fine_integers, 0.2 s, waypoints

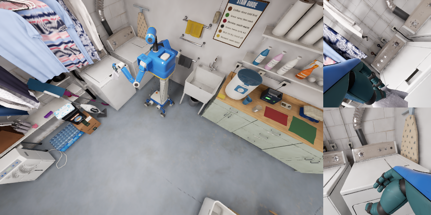R 421 -324 1109, 36 68 -64, 89 -46 0, 40, tips 15 19 124, 21 74 125, 4 74 125. L 461 457 1221, 37 14 -92, -93 0 -38, 0, tips 14 -31 125, 22 -45 124, 3 -46 126. Base. Camera -819 1081 2350, 27 -39 -88, -81 -59 1
42127,-32370,110939,-21437,-12956,-10029,4013,1500,1916,12412,2106,7446,12525,414,7412,12527,46064,45662,122085,-19833,19222,-2482,0,1361,-3140,12469,2205,-4532,12392,327,-4639,12559,0,0,0

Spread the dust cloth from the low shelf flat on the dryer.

42110,-32375,111019,-21434,-12951,-10037,4012,1538,1875,12395,2103,7468,12528,418,7444,12598,46070,45661,122147,-19832,19212,-2485,0,1764,-5467,11676,1912,-3432,11865,449,-4021,12218,8,-16,1
